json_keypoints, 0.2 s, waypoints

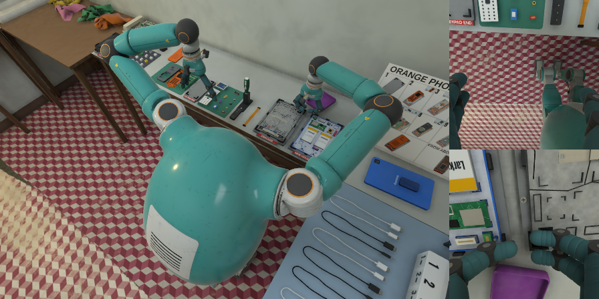R 570 -65 26, 2 -1 -100, 3 100 -1, 13, tips 0 -16 130, 12 14 131, -12 14 131. L 277 279 200, 0 0 -100, 0 -100 0, 126, tips 0 75 145, 12 -74 147, -12 -74 147. Base. Camera -213 -258 827, 42 38 -82, 59 -80 -6
{"right": {"points": [566.8, -64.2, 145.8, 569.0, -81.4, 25.9, 570.0, -48.6, 25.7], "thumb": [0.0, -15.6, 130.1], "index": [11.5, 14.2, 131.2], "middle": [-11.5, 14.5, 130.8]}, "left": {"points": [277.1, 278.8, 319.6, 277.2, 205.7, 199.6, 277.0, 351.8, 199.5], "thumb": [0.0, 75.1, 145.4], "index": [11.5, -74.1, 146.5], "middle": [-11.5, -74.1, 146.5]}, "base": [0.0, 0.0, 0.000]}

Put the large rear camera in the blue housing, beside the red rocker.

{"right": {"points": [571.7, -44.1, 140.3, 567.9, -61.1, 20.5, 568.1, -28.4, 20.3], "thumb": [0.0, -15.7, 130.0], "index": [11.5, 14.3, 131.1], "middle": [-11.5, 14.6, 130.7]}, "left": {"points": [277.1, 278.9, 319.5, 277.2, 205.7, 199.6, 277.0, 351.8, 199.5]}, "base": [-0.2, 0.1, 0.000]}
